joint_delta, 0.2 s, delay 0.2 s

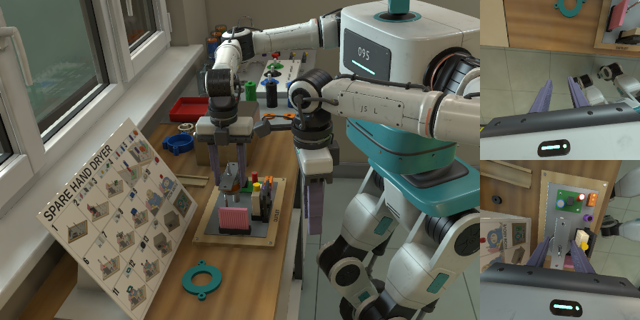R joints 85 21 -86 90 -94 92 7, 472 -60 112, 0 0 -100, -88 47 0, 51. L joints 114 60 -106 116 103 -90 39, 399 271 197, 0 0 -100, -26 -97 0, 40. Torso joints 311. Base. Camera 712 955 764, -22 -84 -50, -95 30 -8

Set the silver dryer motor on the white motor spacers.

R494498497495492491496491 L500501500501500500500500 B500500500
